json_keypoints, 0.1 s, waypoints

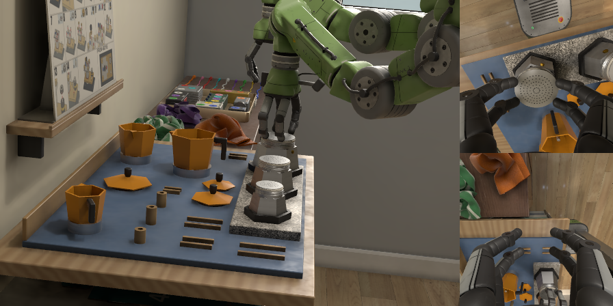R 418 -432 1020, 0 1 -100, -100 -1 0, 45, tips 19 -30 147, 18 31 146, -18 30 147, -18 -30 146. L 373 -148 943, 0 0 -100, 26 96 0, 55, tips 18 36 136, 18 -35 136, -18 -35 136, -18 36 136. Base. Camera 343 1446 1329, 8 -96 -26, -99 -10 8
{"right": {"points": [418.1, -432.6, 1140.3, 450.6, -431.5, 1020.3, 385.5, -432.3, 1020.4], "thumb": [18.7, -30.5, 147.0], "index": [18.4, 30.6, 146.4], "middle": [-18.4, 30.4, 146.7], "ring": [-18.4, -30.0, 146.4]}, "left": {"points": [372.9, -147.4, 1062.6, 382.9, -111.2, 942.5, 363.0, -184.0, 942.6], "thumb": [17.9, 36.1, 136.2], "index": [18.4, -35.4, 135.5], "middle": [-18.4, -35.0, 135.8], "ring": [-18.4, 35.7, 135.9]}, "base": [0.0, 0.0, 0.000]}

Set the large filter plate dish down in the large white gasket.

{"right": {"points": [417.7, -433.0, 1140.1, 450.9, -431.9, 1020.2, 385.1, -432.8, 1020.1], "index": [18.4, 31.4, 146.3], "middle": [-18.4, 30.7, 146.7], "ring": [-18.4, -29.7, 146.4]}, "left": {"points": [372.9, -147.4, 1066.7, 384.4, -106.2, 946.7, 361.6, -189.1, 946.8], "thumb": [18.9, 40.2, 143.0], "index": [18.4, -41.0, 142.8], "middle": [-18.4, -41.2, 143.0], "ring": [-18.4, 41.2, 143.0]}, "base": [0.0, -0.1, 0.000]}
